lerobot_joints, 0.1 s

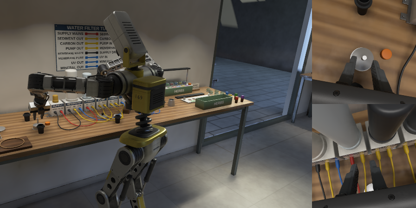R joints 108 39 -120 103 -111 66 -90, 540 -210 162, 46 -16 -87, -33 -94 0, 24. L joints 95 46 -120 88 -102 37 -148, 580 238 78, 47 -16 -87, -33 -94 0, 31. Torso joints 421. Base. Camera -863 1154 727, 52 -80 -31, -82 -56 7
{"right_j1.pos": 108.1, "right_j2.pos": 38.9, "right_j3.pos": -119.6, "right_j4.pos": 102.5, "right_j5.pos": -111.1, "right_j6.pos": 66.3, "right_j7.pos": -90.3, "right_grip.pos": 22, "left_j1.pos": 95.1, "left_j2.pos": 45.6, "left_j3.pos": -120.2, "left_j4.pos": 87.5, "left_j5.pos": -101.8, "left_j6.pos": 36.8, "left_j7.pos": -148.4, "left_grip.pos": 28, "t1.pos": 420.9, "forward.pos": 0.0, "left.pos": 0.0, "turn_left.pos": 0.0}

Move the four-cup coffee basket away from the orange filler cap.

{"right_j1.pos": 108.1, "right_j2.pos": 38.9, "right_j3.pos": -119.6, "right_j4.pos": 102.5, "right_j5.pos": -111.1, "right_j6.pos": 66.3, "right_j7.pos": -90.3, "right_grip.pos": 22, "left_j1.pos": 92.1, "left_j2.pos": 43.0, "left_j3.pos": -119.9, "left_j4.pos": 83.3, "left_j5.pos": -101.7, "left_j6.pos": 34.6, "left_j7.pos": -149.2, "left_grip.pos": 28, "t1.pos": 420.9, "forward.pos": 0.1, "left.pos": 0.0, "turn_left.pos": 0.0}
